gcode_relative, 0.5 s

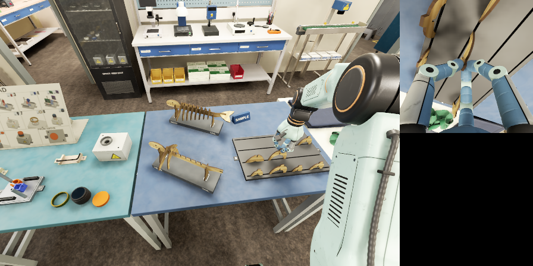R 461 -227 74, -4 1 -100, 100 -3 -4, 2, tips 0 -14 147, 7 4 146, -6 3 147. Base. Camera 52 199 662, 68 -10 -73, -14 -99 0

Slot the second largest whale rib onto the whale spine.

G91 G1 X-4.7 Y0.5 Z12.6 A0.0 B0.0 C0.0 S0.0
M100 (thumb) 0.0 1.1 -0.5
M100 (index) -1.6 -1.1 -0.8
M100 (middle) 1.9 -1.1 -1.0
